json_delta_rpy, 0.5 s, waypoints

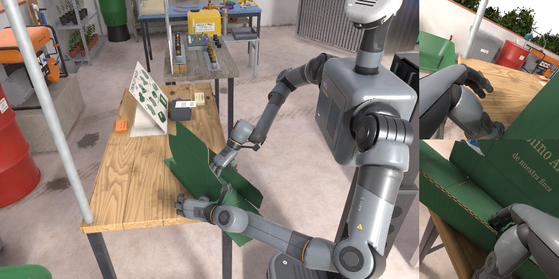R 455 -123 816, 4 3 -100, 78 62 5, 96, tips 17 -13 122, 29 106 123, 6 105 125, -18 107 121. L 566 66 886, 16 -87 -47, -99 -15 -5, 57, tips 17 -10 123, 27 -83 124, 6 -83 125, -16 -84 121. Base. Camera 451 848 1655, 5 -83 -55, -100 -4 -3

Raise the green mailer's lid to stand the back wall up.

{"right": {"position": {"x": -4.1, "y": -4.5, "z": -10.8}, "rotation": {"roll": -1.1, "pitch": 2.1, "yaw": 0.1}, "grip": 0.90, "thumb": {"thumb_x": -0.6, "thumb_y": 0.5, "thumb_z": 0.2}, "index": {"index_x": 0.5, "index_y": 0.1, "index_z": 0.4}, "middle": {"middle_x": 0.0, "middle_y": -10.3, "middle_z": 2.4}, "ring": {"ring_x": -0.5, "ring_y": 0.1, "ring_z": 0.0}}, "left": {"position": {"x": -32.6, "y": -29.1, "z": -31.5}, "rotation": {"roll": 13.7, "pitch": -3.0, "yaw": 8.0}, "grip": 0.62, "thumb": {"thumb_x": 0.0, "thumb_y": 2.9, "thumb_z": 1.0}, "index": {"index_x": -0.2, "index_y": -0.2, "index_z": 0.0}, "middle": {"middle_x": 0.0, "middle_y": -0.1, "middle_z": 0.0}, "ring": {"ring_x": 0.2, "ring_y": -0.5, "ring_z": 0.0}}, "base": {"forward": -0.1, "left": 0.0, "turn_left": 0.0}}
